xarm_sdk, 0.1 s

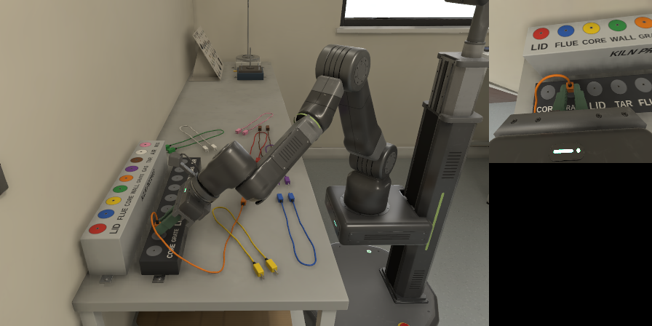R 672 400 68, 71 0 -70, 0 -100 -1, 13. Base. Camera 494 1053 567, -1 -89 -46, -100 1 0
arm.set_servo_cartesian([672.1, 400.4, 67.6, -179.5, -45.5, -0.5])
arm.set_gripper_position(99)
base.move(0.0, 0.0, 0.0)

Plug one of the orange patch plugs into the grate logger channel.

arm.set_servo_cartesian([672.3, 400.1, 52.5, -180.3, -44.0, 0.0])
arm.set_gripper_position(3)
base.move(-0.2, 0.0, 0.0)
